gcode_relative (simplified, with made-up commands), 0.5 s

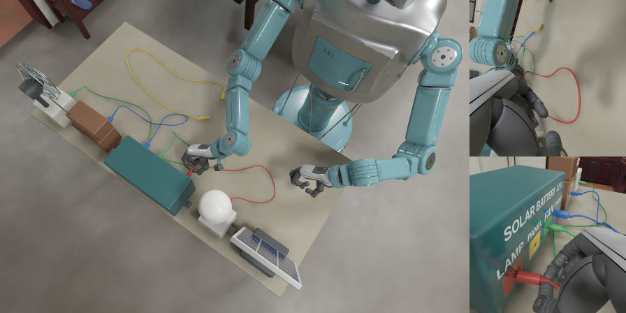R 721 -218 790, 57 0 -82, 0 -100 0, 0, tips 16 36 106, 20 51 106, 7 44 69. L 585 124 866, 45 0 -89, 0 100 0, 12, tips 17 -28 106, 17 -66 107, 6 -43 74. Base. Camera 911 80 1841, -29 -18 -94, -57 82 1

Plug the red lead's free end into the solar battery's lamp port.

T1 G91 G1 X5.9 Y3.9 Z-2.3 A-0.1 B0.2 C-0.3 S0.0
T1 M100 (thumb) 0.4 0.9 0.5
T1 M100 (index) 0.3 -0.3 0.1
T1 M100 (middle) 0.1 0.1 -4.6
T2 G91 G1 X0.0 Y0.0 Z0.0 A0.0 B0.0 C0.0 S12.3
